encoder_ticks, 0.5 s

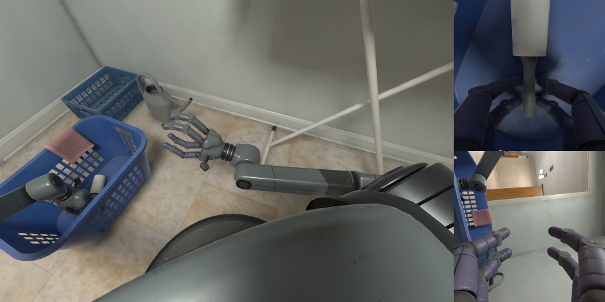R joints -4 57 -44 130 44 23 -5, 530 -11 469, 58 77 25, -8 -25 96, 71, tips 22 -45 175, 22 45 176, -22 45 176, -22 -45 176. L joints 64 45 -117 42 -65 46 -114, 619 469 30, 0 0 -100, -27 -96 0, 25, tips 22 22 175, 22 -22 175, -22 -23 175, -22 22 175. Torso joints 103. Camera 116 -28 913, 52 -22 -83, -40 -92 0
2003,2695,1544,3525,2545,2305,1987,71,22,-45,175,22,45,176,-22,45,176,-22,-45,176,2771,2559,711,2526,1310,2569,746,25,22,22,175,22,-22,175,-22,-23,175,-22,22,175,103

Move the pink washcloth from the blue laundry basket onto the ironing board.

2003,2695,1544,3525,2545,2306,1987,71,22,-45,176,22,46,176,-22,46,176,-22,-46,176,2782,2568,708,2541,1303,2572,755,40,22,30,176,22,-30,176,-22,-30,175,-22,30,176,103
